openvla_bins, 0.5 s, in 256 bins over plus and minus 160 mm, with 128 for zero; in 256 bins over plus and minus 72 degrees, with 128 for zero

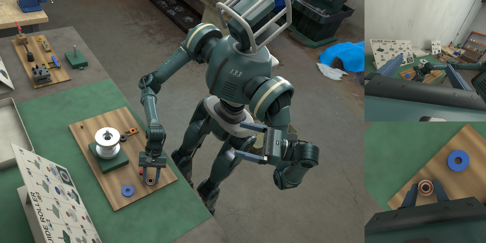R -133 245 1220, -12 93 34, -99 -8 -14, 40. L 188 55 923, -96 -24 12, 26 -72 64, 110. Base. Camera 1095, 15 -68 -72

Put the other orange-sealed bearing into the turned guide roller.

129 122 122 128 128 128 67 128 128 128 128 128 128 255 128 128 128
